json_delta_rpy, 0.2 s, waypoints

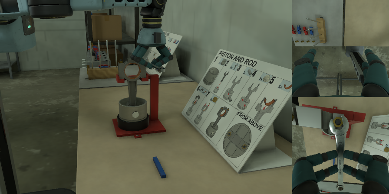R 523 -299 228, -1 0 -100, 99 14 -1, 7, tips 19 -12 108, 19 12 108, -19 11 108, -19 -11 107. L 377 345 422, 0 0 -100, 0 -100 0, 112, tips 19 66 131, 19 -66 131, -19 -66 131, -19 66 131. Base. Camera 328 -1081 416, 21 92 -33, 98 -22 0

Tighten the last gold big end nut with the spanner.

{"right": {"position": {"x": 0.0, "y": 0.0, "z": 30.0}, "rotation": {"roll": 0.0, "pitch": -0.1, "yaw": 2.6}, "grip": 0.00, "thumb": {"thumb_x": 0.0, "thumb_y": 10.1, "thumb_z": -7.8}, "index": {"index_x": 0.0, "index_y": -16.9, "index_z": -14.9}, "middle": {"middle_x": 0.0, "middle_y": -15.1, "middle_z": -12.8}, "ring": {"ring_x": 0.0, "ring_y": 15.7, "ring_z": -13.8}}, "left": {"position": {"x": 0.0, "y": 0.3, "z": -0.1}}, "base": {"forward": -0.2, "left": 1.0, "turn_left": 0.0}}
